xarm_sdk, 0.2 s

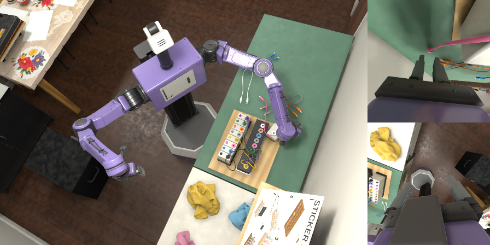R 441 -419 1209, 0 0 -100, -36 -93 0, 94. L 597 447 872, -10 61 -79, -99 -17 0, 25. Base. Camera 901 -167 2490, -39 6 -92, 51 84 -17
right.set_servo_cartesian([441.4, -419.2, 1208.6, -179.9, 0.0, -21.1])
right.set_gripper_position(850)
left.set_servo_cartesian([597.4, 447.3, 871.7, -179.9, 38.1, -80.2])
left.set_gripper_position(222)
base.move(0.0, 0.0, 0.0)

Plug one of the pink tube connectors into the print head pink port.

right.set_servo_cartesian([441.4, -419.0, 1208.8, -179.9, 0.0, -21.1])
left.set_servo_cartesian([597.2, 448.8, 859.4, -180.1, 29.3, -81.8])
